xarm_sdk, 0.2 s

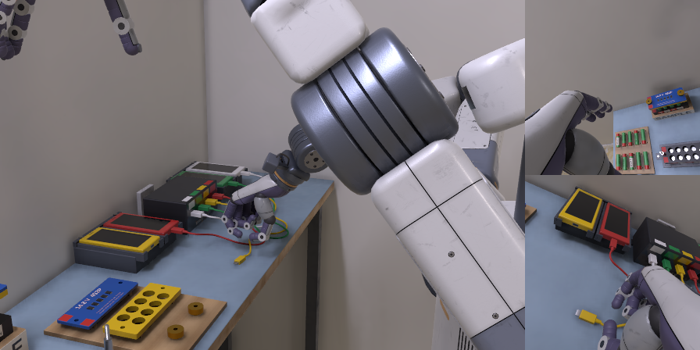R 356 -517 832, 11 17 -98, 83 -56 0, 7, tips 18 31 106, 18 63 108, 6 44 74, -10 40 66, -21 39 59. L 529 -50 1260, 0 0 -100, -100 0 0, 96, tips 15 12 123, 21 -106 124, 4 -106 125, -13 -107 122, -28 -104 102. Base. Camera 364 593 1337, -3 -95 -32, -100 4 0
right.set_servo_cartesian([355.6, -517.1, 832.4, -179.9, -11.6, 55.6])
right.set_gripper_position(63)
right.move_thumb(17.7, 31.3, 106.3)
right.move_index(18.1, 62.9, 107.6)
right.move_middle(5.9, 43.8, 74.5)
right.move_ring(-9.9, 40.3, 66.0)
right.move_little(-21.1, 39.3, 59.4)
left.set_servo_cartesian([528.7, -49.8, 1259.7, 180.0, 0.0, -89.9])
left.set_gripper_position(850)
left.move_thumb(15.1, 12.0, 123.1)
left.move_index(21.1, -105.7, 124.2)
left.move_middle(4.0, -106.2, 125.3)
left.move_ring(-12.5, -106.9, 121.5)
left.move_little(-28.1, -104.4, 102.2)
base.move(0.0, 0.0, 0.0)

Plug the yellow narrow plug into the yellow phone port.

right.set_servo_cartesian([357.0, -515.5, 822.3, -179.9, -11.6, 58.9])
right.set_gripper_position(68)
right.move_thumb(17.5, 31.0, 106.3)
right.move_index(17.5, 63.5, 108.0)
right.move_middle(5.8, 43.9, 74.6)
right.move_little(-20.8, 39.3, 59.5)
left.set_servo_cartesian([528.8, -49.9, 1259.6, 180.0, 0.0, -89.9])
base.move(0.1, 0.0, 0.0)
